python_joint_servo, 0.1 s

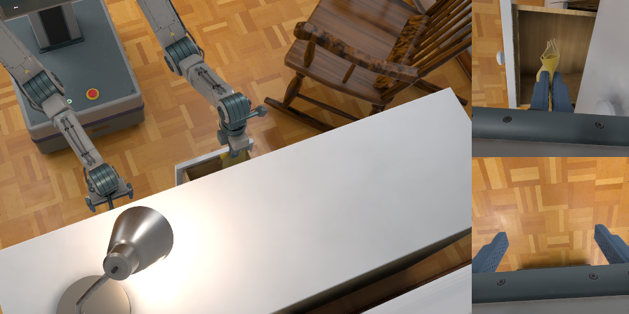R joints 41 -20 56 -15 -98 11, 692 -23 468, 0 0 -100, 0 -100 0, 110. L joints 52 12 73 10 -113 86, 748 352 676, 20 0 -98, 98 0 20, 4. Torso joints 424. Camera 1299 -22 2216, -32 22 -92, 39 92 9
right.servo_j([0.719, -0.351, 0.970, -0.265, -1.714, 0.200])
right.gripper.move(0.110)
left.servo_j([0.904, 0.210, 1.278, 0.175, -1.979, 1.503])
left.gripper.move(0.004)
torso.move(0.424)

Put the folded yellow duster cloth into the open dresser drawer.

right.servo_j([0.722, -0.354, 0.978, -0.267, -1.724, 0.199])
left.servo_j([0.914, 0.209, 1.276, 0.173, -1.988, 1.503])
left.gripper.move(0.001)
torso.move(0.412)
